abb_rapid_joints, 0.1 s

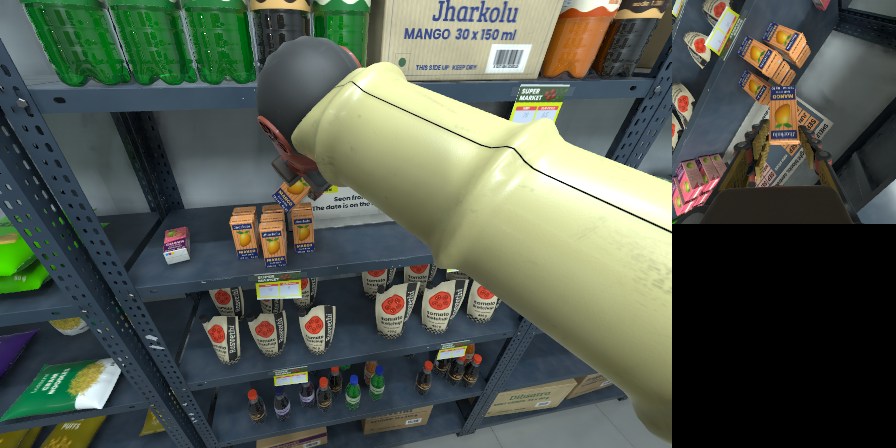R joints -31 -28 18 87 -34 55 -86, 517 146 214, 84 -3 -55, 46 59 66, 45. Torso joints 34. Base. Head -10 32. Camera 61 176 397, 83 -15 -53, -17 -98 0
MoveAbsJ [-31.2,-27.7,18.3,87.3,-34.1,55.3,-86.5], vmax, fine, tool0;
g_MoveTo 45.1;
Set_torso [33.8];
Set_base [0.0,0.0,0.0];
Set_head [-10.0,32.0];

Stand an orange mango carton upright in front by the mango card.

MoveAbsJ [-36.9,-25.2,17.8,85.8,-36.9,57.0,-90.7], vmax, fine, tool0;
g_MoveTo 35.8;
Set_base [-0.1,0.3,0.0];
Set_head [-10.1,32.2];
